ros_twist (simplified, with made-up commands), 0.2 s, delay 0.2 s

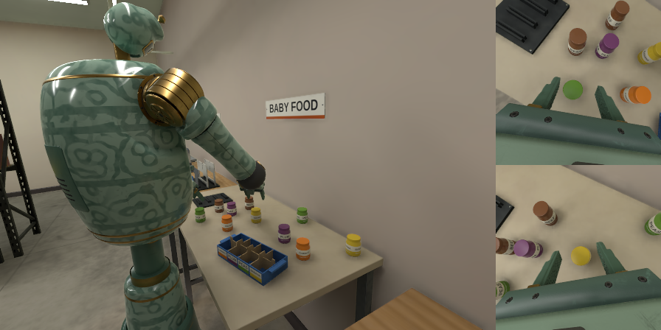R 547 1 987, 52 25 -82, 42 -91 -1, 64. L 374 243 985, 58 -1 -82, -1 -100 0, 64. Base. Camera -264 -731 1388, 71 68 -21, 68 -73 -5

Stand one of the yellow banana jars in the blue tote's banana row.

right_twist: {linear: {x: 0.000, y: 0.011, z: -0.078}, angular: {x: 0.00, y: 0.00, z: 0.04}}
right_gripper: {position: 0.064}
left_twist: {linear: {x: 0.001, y: 0.008, z: -0.080}, angular: {x: 0.01, y: 0.05, z: 0.04}}
left_gripper: {position: 0.064}
cmd_vel: {linear: {x: 0.000, y: 0.000}, angular: {z: 0.00}}
